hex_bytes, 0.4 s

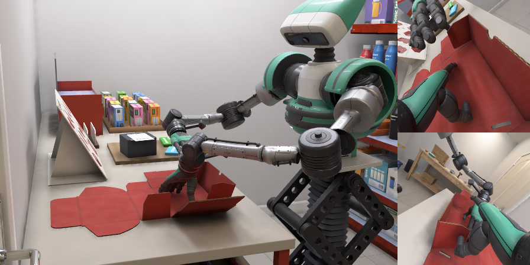R -15 429 1401, 15 89 -44, 30 -46 -84, 96, tips 16 15 107, 27 143 97, 5 153 101, -18 145 98, -38 124 84. L -29 503 1264, 3 99 -10, 41 -10 -90, 96, tips 16 -19 106, 27 -143 96, 4 -158 96, -17 -146 97, -38 -124 85. Base. Camera 1379, 0 22 98, 100 -1 0

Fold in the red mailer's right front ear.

91F96193B7FB8F460D0008008008008008008008008008008008008008008008008008008008008008000078008008007F98098118107CF7BF7EE7C2799800800800800800800
